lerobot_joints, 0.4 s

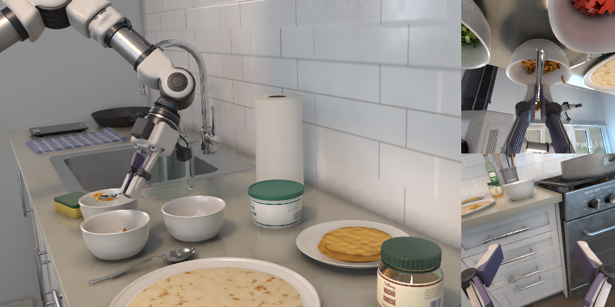R joints 108 39 113 113 -78 -3, 571 -314 923, 85 52 -9, 50 -85 -16, 96. L joints 140 43 91 -4 -70 50, 480 393 1024, -22 -59 -77, 94 -34 0, 5. Torso joints 678. Camera 997 -434 1313, -35 91 -23, 94 35 -5
{"right_j1.pos": 108.2, "right_j2.pos": 39.2, "right_j3.pos": 112.7, "right_j4.pos": 113.3, "right_j5.pos": -77.6, "right_j6.pos": -3.0, "right_grip.pos": 100, "left_j1.pos": 139.9, "left_j2.pos": 42.8, "left_j3.pos": 90.7, "left_j4.pos": -3.7, "left_j5.pos": -69.7, "left_j6.pos": 49.8, "left_grip.pos": 5, "t1.pos": 678.4}

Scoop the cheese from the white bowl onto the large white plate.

{"right_j1.pos": 108.2, "right_j2.pos": 39.2, "right_j3.pos": 112.7, "right_j4.pos": 113.3, "right_j5.pos": -77.6, "right_j6.pos": -3.0, "right_grip.pos": 100, "left_j1.pos": 144.3, "left_j2.pos": 39.2, "left_j3.pos": 94.6, "left_j4.pos": -13.9, "left_j5.pos": -64.0, "left_j6.pos": 59.8, "left_grip.pos": 0, "t1.pos": 678.4}
